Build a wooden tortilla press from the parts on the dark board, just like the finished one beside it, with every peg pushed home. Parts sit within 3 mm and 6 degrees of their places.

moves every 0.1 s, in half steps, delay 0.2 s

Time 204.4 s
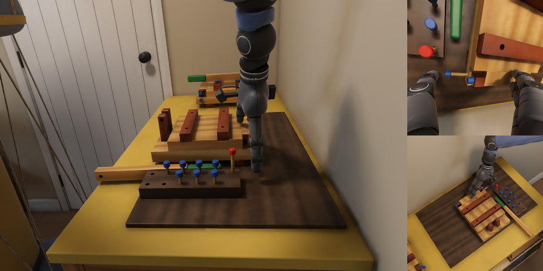C524 R524574409500595531500469595152t500408677i515591678m485590678e443448323

R499504513494502500500
R498506509494502500500
R497506505494500500500
hold
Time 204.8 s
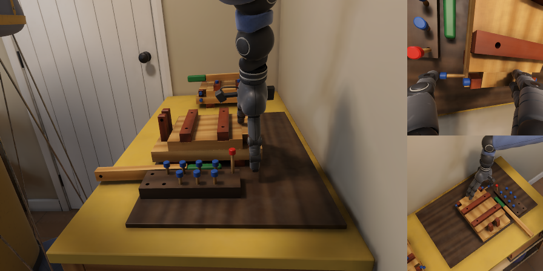C524 R524576411501596529503471596152t500408677i515591678m485591678e445449326

R497504503496500501500i500498501
hold
Ri500497501m500497501
Ri500496501
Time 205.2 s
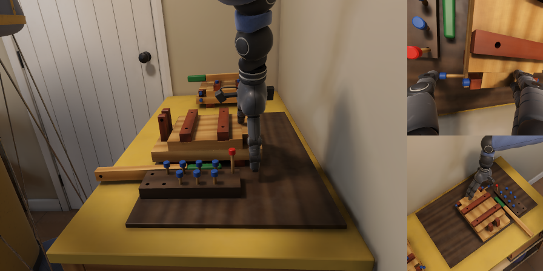C524 R524576411500596528503472596152t500408677i515593677m485593677e445449327

Rm500496502
R497504503i500496502
Ri500496502m500496502
Rt500504500i500492501m500493501
R497504505t500512500i500486501m500486501
R498506507t500507501i500486501m500486501
R498506509496498499500t500499501i500484502m500485502
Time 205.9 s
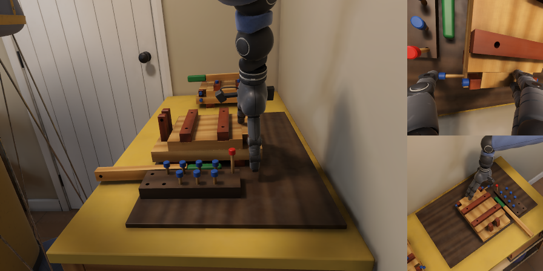C524 R524577412500596528503472596152t500410676i515589676m485590677e445450327

R497506511i500483502m500483502
R496506509496498501500i500483502m500483502
R497508505498498501500i500484502m500484502
R497510505t500508503i500494502m500495502
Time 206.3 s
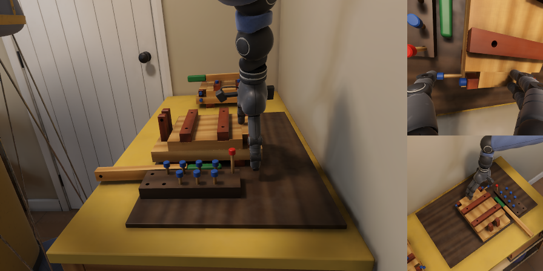C524 R524576414500596529502471596152t500405675i515581676m485582676e446450328

R495508505496500501500t500517506i500489503m500490503
R496508509496500501500t500526508i500482504m500483504
R497508511498498501500t500531508i500476504m500477504
R497510511t500526507m500478504
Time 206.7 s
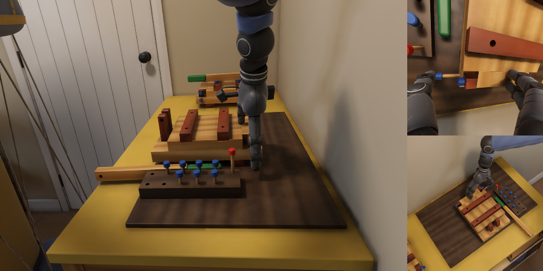C524 R525576414500595531502469595147t500408676i515578677m485579677e445450327

R496510509496500501500t500523503i500477502m500478502
R496512507496500501500t500518501i500479502m500479502
R495514505496500499500t500516500i500479501m500480501
R495514505496500499500t500516499i500478500m500478500
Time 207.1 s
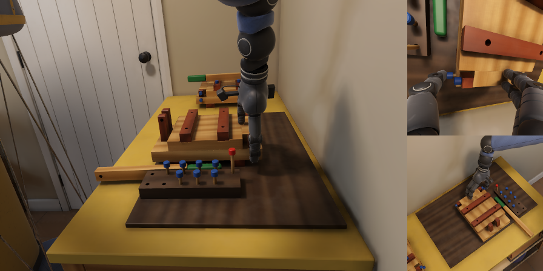C524 R525576416500594534501466594116t500430682i515569678m485569679e445451327

R496514507496498501500t500518499i500476500m500477500
R496514509496498501500t500520499i500476500m500476500
R496514509496498499500t500522499i500476500m500476500
Rt500520500i500478500m500478500
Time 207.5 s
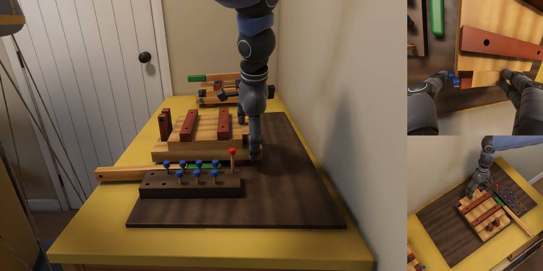C524 R525576416499593537501463593113t500429679i515565678m485565678e445451327

R495512503t500503498i500502500m500502500
R494506493496498501500t500504498i500503500m500503500
R494500485498498501500t500505498
R494492483500498500500t500504499i500501501
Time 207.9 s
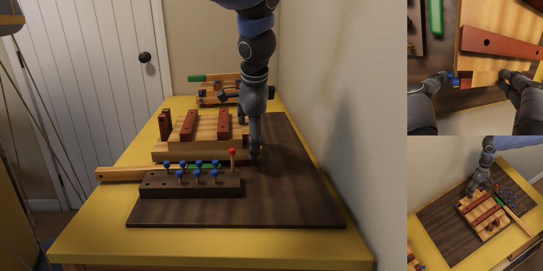C524 R525576416500593538501462593113t500430677i515565678m485565678e444452326

R494486483504498499500
R496486491504500499500t500499500i500499500
Rt500498501m500499500
R499496502
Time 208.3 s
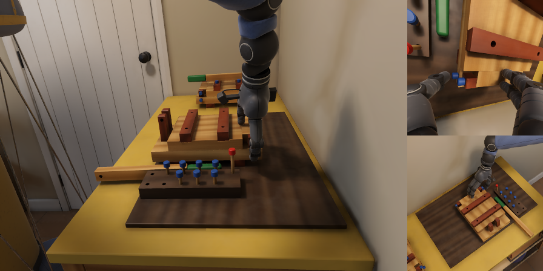C524 R524575413499591540500460591110t500434676i515567678m485567678e441451323

hold
hold
hold
hold
